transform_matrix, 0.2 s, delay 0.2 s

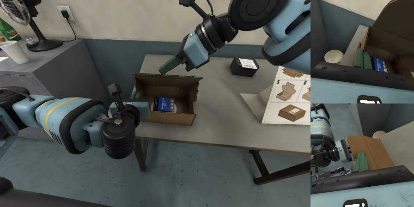R 521 26 1045, 13 69 -71, 98 -18 1, 0. L 531 121 926, 96 7 -26, 9 -99 7, 2. Base. Head 8 47. Camera 220 11 1220, 68 9 -73, 13 -99 0
right matrix: 0.128 0.983 0.133 0.521 0.701 -0.184 0.689 0.026 0.701 0.005 -0.713 1.045; gripper: 0.000
left matrix: 0.255 0.094 0.962 0.531 0.089 -0.993 0.074 0.121 0.963 0.067 -0.261 0.926; gripper: 0.002
base: 0.000 0.000 0.000
head: 0.134 0.817

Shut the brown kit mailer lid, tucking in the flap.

right matrix: 0.311 0.894 0.322 0.500 0.636 -0.448 0.628 0.025 0.706 0.009 -0.708 0.997
left matrix: 0.267 0.096 0.959 0.532 0.092 -0.993 0.073 0.121 0.959 0.068 -0.274 0.926; gripper: 0.000
